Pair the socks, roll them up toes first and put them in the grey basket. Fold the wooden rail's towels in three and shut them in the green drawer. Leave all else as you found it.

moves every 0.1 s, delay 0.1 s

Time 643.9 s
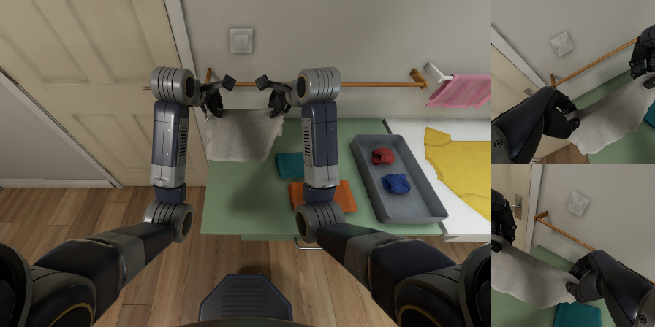C556 R524606366479597510499490599002t516539623i521557625m504557625r488550620l473553609e547616284 L482606366520597510500510401002t515460623i521442625m504443625r487447620l473446609e459616283 E500555

hold
hold
hold
hold
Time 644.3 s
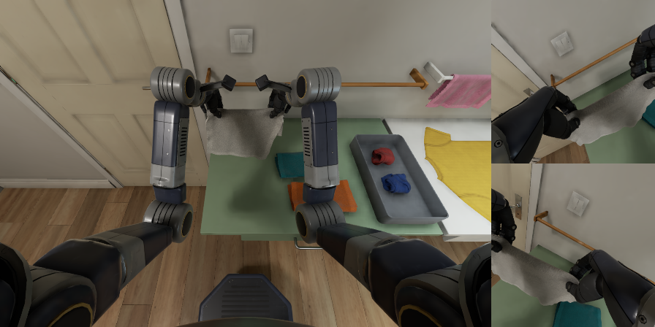C556 R524606366479597510499490599002t516539623i521557625m504557625r488550620l473553609e547616284 L482606366520597510500510401002t515460623i521442625m504443625r487447620l473446609e459616283 E500555

hold
hold
hold
hold
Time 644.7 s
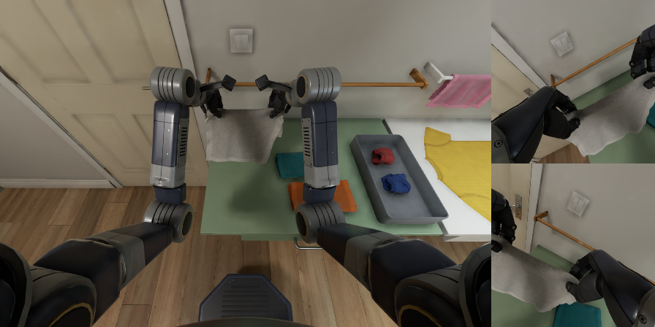C556 R524606366479597510499490599002t516539623i521557625m504557625r488550620l473553609e547616284 L482606366520597510500510401002t515460623i521442625m504443625r487447620l473446609e459616283 E500555

hold
hold
hold
hold
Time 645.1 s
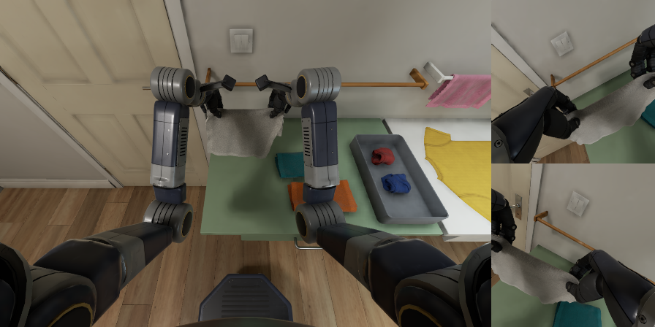C556 R524606366479597510499490599002t516539623i521557625m504557625r488550620l473553609e547616284 L482606366520597510500510401002t515460623i521442625m504443625r487447620l473446609e459616283 E500555

hold
hold
hold
hold
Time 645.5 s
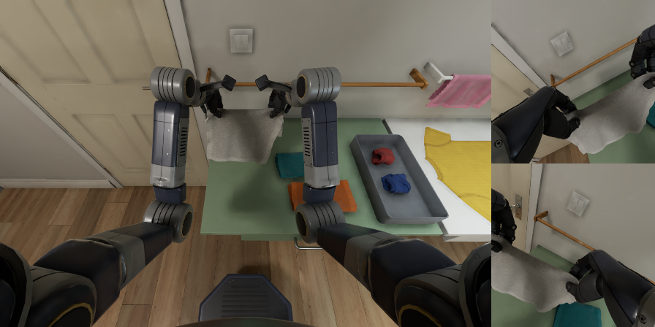C556 R524606366479597510499490599002t516539623i521557625m504557625r488550620l473553609e547616284 L482606366520597510500510401002t515460623i521442625m504443625r487447620l473446609e459616283 E500555

hold
hold
hold
hold
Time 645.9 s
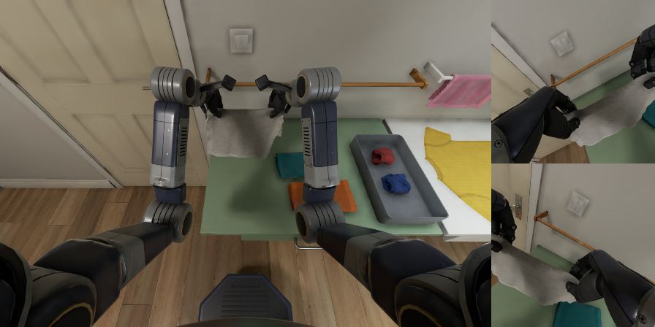C556 R524606366479597510499490599002t516539623i521557625m504557625r488550620l473553609e547616284 L482606366520597510500510401002t515460623i521442625m504443625r487447620l473446609e459616283 E500555

hold
hold
hold
hold
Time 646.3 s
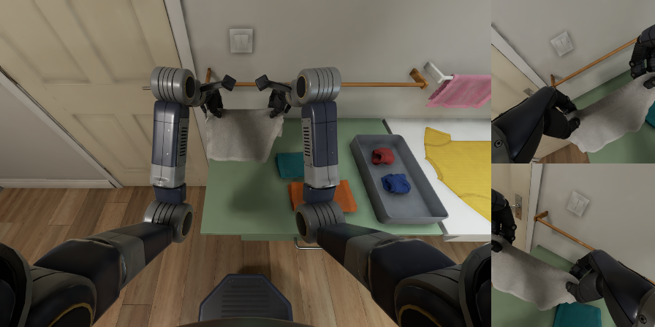C556 R524606366479597510499490599002t516539623i521557625m504557625r488550620l473553609e547616284 L482606366520597510500510401002t515460623i521442625m504443625r487447620l473446609e459616283 E500555

hold
hold
hold
hold
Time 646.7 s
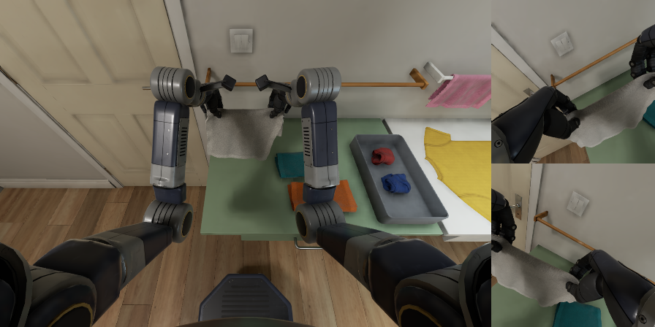C556 R524606366479597510499490599002t516539623i521557625m504557625r488550620l473553609e547616284 L482606366520597510500510401002t515460623i521442625m504443625r487447620l473446609e459616283 E500555

hold
hold
hold
hold
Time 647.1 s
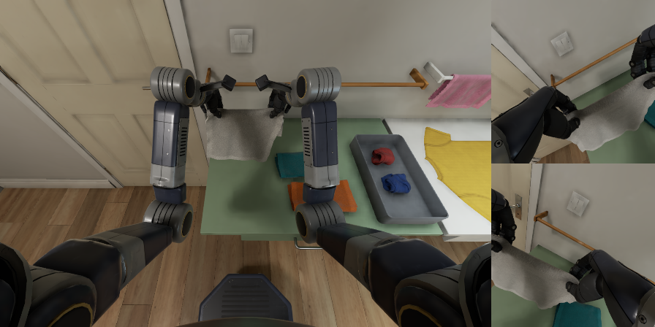C556 R524606366479597510499490599002t516539623i521557625m504557625r488550620l473553609e547616284 L482606366520597510500510401002t515460623i521442625m504443625r487447620l473446609e459616283 E500555

hold
hold
hold
hold
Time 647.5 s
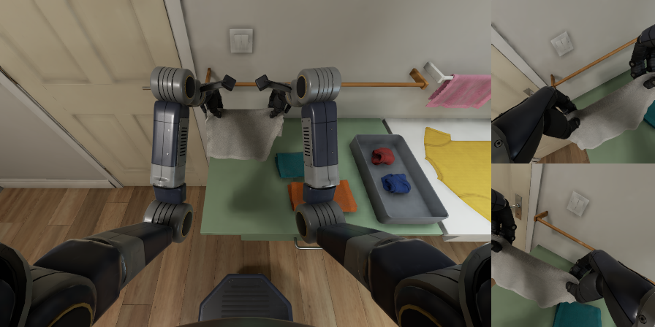C556 R524606366479597510499490599002t516539623i521557625m504557625r488550620l473553609e547616284 L482606366520597510500510401002t515460623i521442625m504443625r487447620l473446609e459616283 E500555

hold
hold
hold
hold
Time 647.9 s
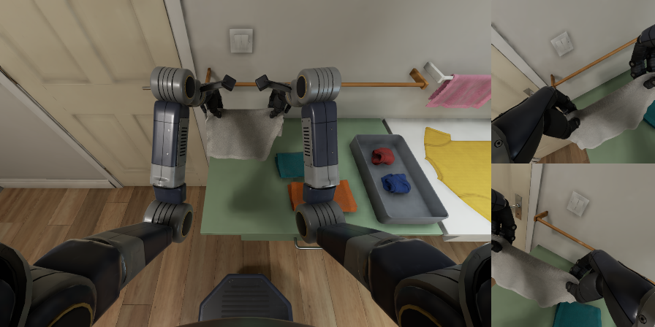C556 R524606366479597510499490599002t516539623i521557625m504557625r488550620l473553609e547616284 L482606366520597510500510401002t515460623i521442625m504443625r487447620l473446609e459616283 E500555

hold
hold
R502499502 L502500502
R504500506 L504502506
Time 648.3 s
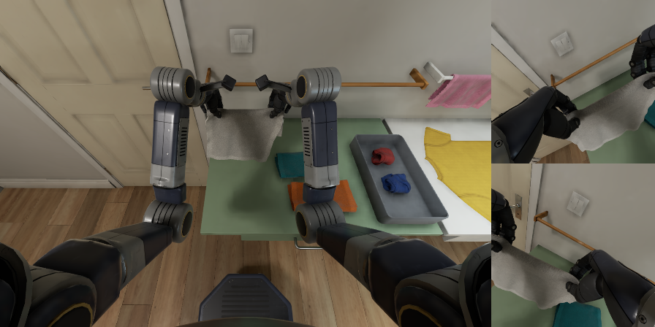C556 R524606366479597510499490599002t516539623i521557625m504557625r488550620l473553609e547616284 L482606366520597510500510401002t515460623i521442625m504443625r487447620l473446609e459616283 E500555

R506501510 L506504510
R507502512 L507505512
R507503510 L507506510
R507504508 L507508508
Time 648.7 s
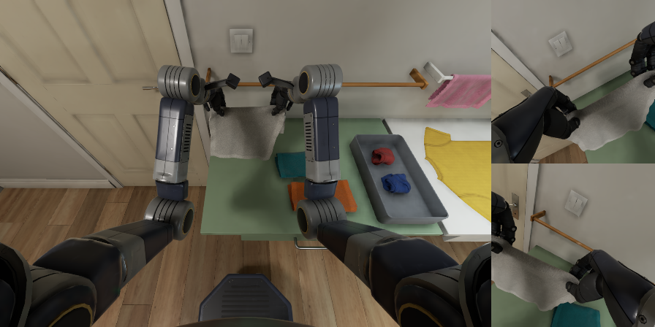C556 R527607371479597510499490599002t516539623i521557625m504557625r488550620l473553609e548614286 L485608371520597510500510401002t515460623i521442625m504443625r487447620l473446609e460615285 E500555

R506504505 L506509505
R505506502 L505510501
R504509498 L504511497
R503511494 L503513494
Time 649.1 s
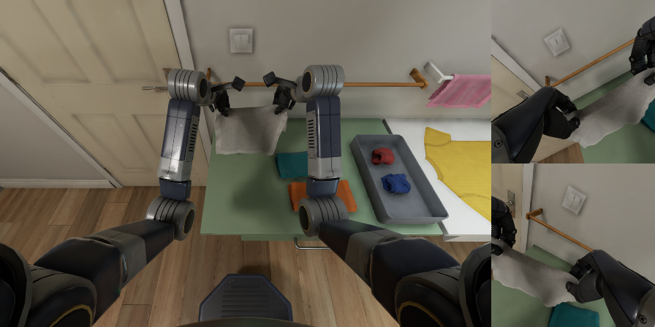C556 R529609374479597510499490599002t516539623i521557625m504557625r488550620l473553609e549615286 L487612373520597510500510401002t515460623i521442625m504443625r487447620l473446609e461615284 E500555

R502510492 L502512493
R501509490 L501510491500499499500
R500508489499500500500 L500508489499499499500
R500506488 L499507487499500500500
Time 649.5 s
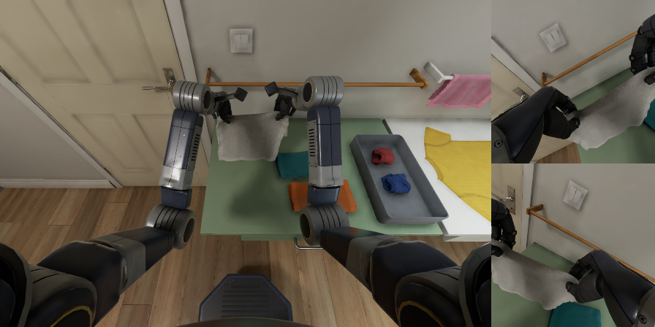C556 R530615370479597510499490599002t516539623i521557625m504557625r488550620l473553609e550619281 L488618370521597510501510401002t515460623i521442625m504443625r487447620l473446609e460619279 E500555

R500506486499500500500 L500505486499500500500
R500505485498500500500 L500506485498500500500
R500504484 L500505484
R499505483499500500500 L500504483
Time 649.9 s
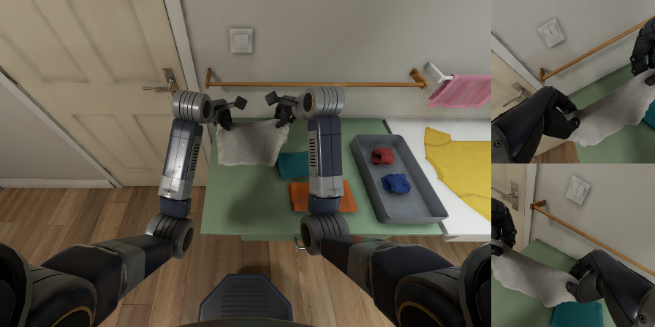C556 R530617365479597508499492600002t516539623i521557625m504557625r488550620l473553609e550621276 L488621364521597508501508400002t515460623i521442625m504443625r487447620l473446609e460622274 E500555

R499505483499500500500 L500504483499500501500
R500504483498500500500 L500505483498500500500
R500504483 L500505484498500500500
R500506484499500500500 L499505485
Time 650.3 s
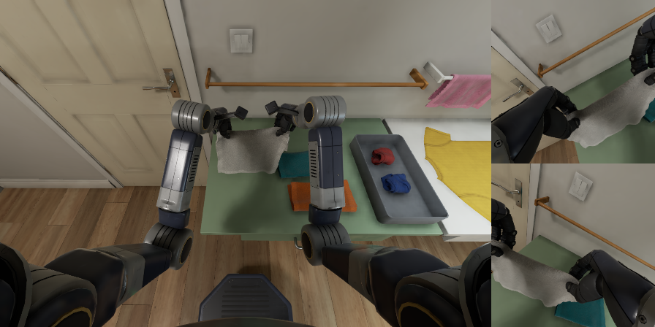C556 R530620358479598506499494600002t516539623i521557625m504557625r488550620l473553609e551624271 L488623357521598506501506400002t515460623i521442625m504443625r487447620l473446609e459625270 E500555

R500506485498500500500 L499506485498501500500
R500506486 L500506485
R500507486498500500500 L500506486498500500500
R500507486 L500507486
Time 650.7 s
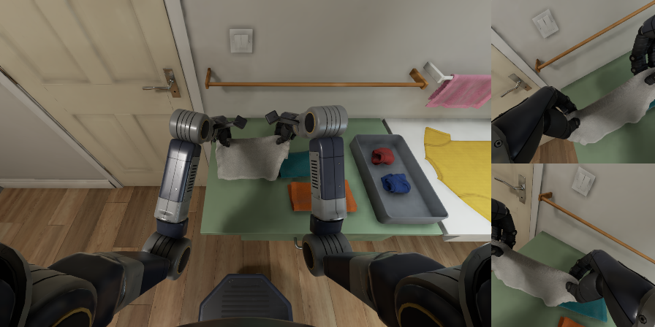C556 R530623351479598504499496600002t516539623i521557625m504557625r488550620l473553609e551627266 L488626351521598504501504400002t515460623i521442625m504443625r487447620l473446609e458627265 E500555

R500507486498500500500 L500506486499500500500
R500506487 L500506487498500500500
R500504492 L500504492
hold
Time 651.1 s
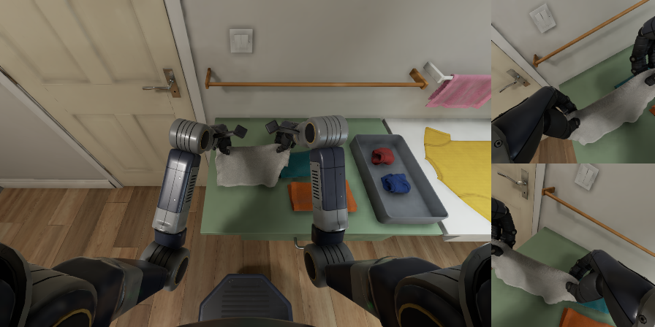C556 R530626346479598502499498600002t516539623i521557625m504557625r488550620l473553609e552628262 L488629346521598502501502400002t515460623i521442625m504443625r487447620l473446609e457628261 E500555

hold
R500499499 L500499499
hold
R500501496 L500501496
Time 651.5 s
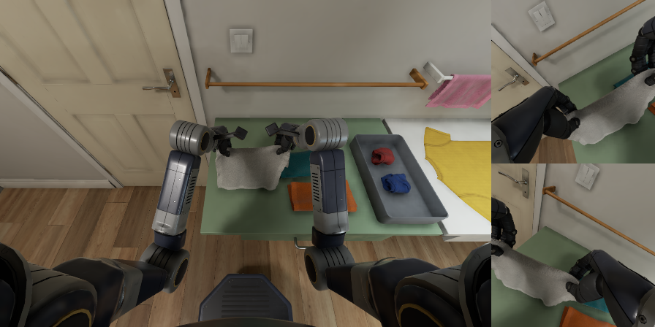C556 R530626346479598502499498600002t516539623i521557625m504557625r488550620l473553609e552628262 L489629345521598501501501400002t515460623i521442625m504443625r487447620l473446609e457628261 E500555

R500505491499500500500 L500504491
R500507487 L500506487499500500500
R500508486498500500500i499488496 L499508487
R500508487 L499508487499500500500
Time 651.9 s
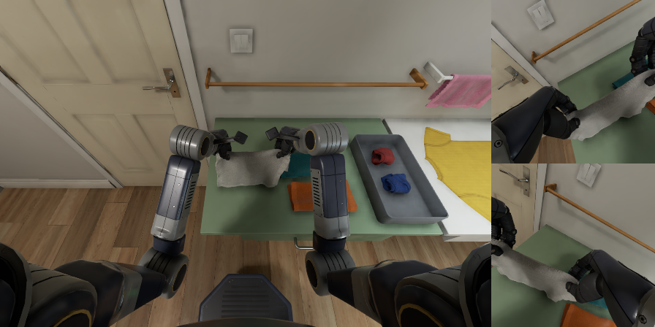C556 R530629342479598501499499600002t516539623i521557625m504557625r488550620l473553609e553630257 L489631342521598501501500400002t515460623i521442625m504443625r487447620l473446609e456630256 E500555

R500509488 L500508487499500500500
R500510488499500500500t502521491 L500509488499500500500
R500510488i499488495 L500509488499500500500
R500510488499500500500 L500509488499500500500
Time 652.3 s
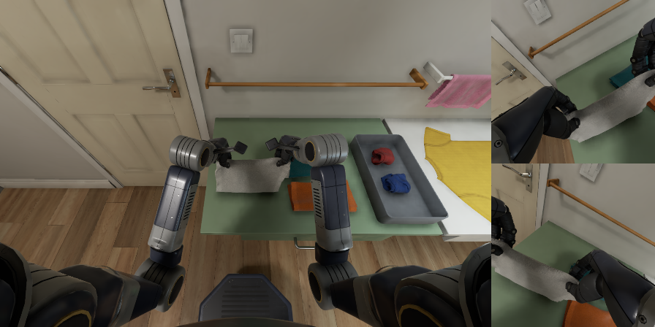C556 R530633337479598499499501600002t516539623i521557625m504556625r488550620l473553609e554631251 L489636337521598499501499400002t515460623i521442625m504443625r487447620l473446609e455631251 E500555

R500510488 L500509488499500500500
R500510488499500500500 L500509488499500500500
R500510488 L500510488
R500510488 L500509488499500500500
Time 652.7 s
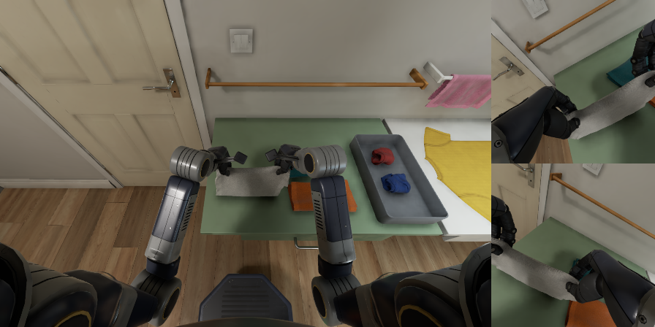C556 R531637333479598498499502600002t516539623i521556625m504556625r488550620l473553609e555632246 L489639333521598498501498400002t515460623i521442625m504443625r487447620l473446609e454632246 E500555

R500509488499500500500 L500508488
R500509488 L500509488499500500500
R499510487499500500500 L500509487
R499510487499500500500 L499508487499500500500
